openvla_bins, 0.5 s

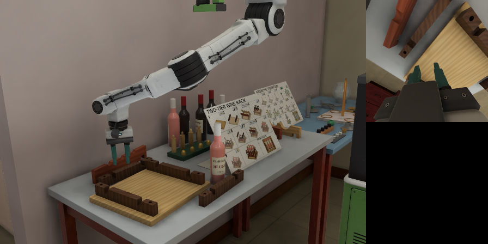R -227 141 1377, 3 96 28, 97 -9 21, 36. Base. Camera 619, -3 -96 -27

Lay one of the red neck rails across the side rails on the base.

115 112 193 131 197 148 96 128 128 128
